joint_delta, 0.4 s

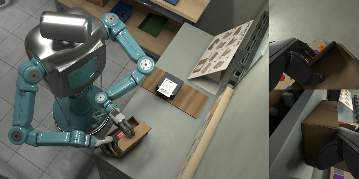R joints 44 44 -44 110 52 -38 -58, 584 -142 869, 78 3 -62, 2 100 8, 5, tips 14 33 125, 20 52 126, 4 54 125. L joints 92 4 -106 102 -18 -101 104, 581 -57 1005, 87 -2 -48, -48 1 -88, 46, tips 15 -19 124, 21 -81 124, 2 -80 124. Torso joints 239. Base. Camera 829 -365 2209, -30 36 -88, 67 74 8

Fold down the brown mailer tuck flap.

R480500495489483539477495t502514496i500492497m500498498 L471490486413484563534513t500505500i500491500m505494499 T499 B500500500
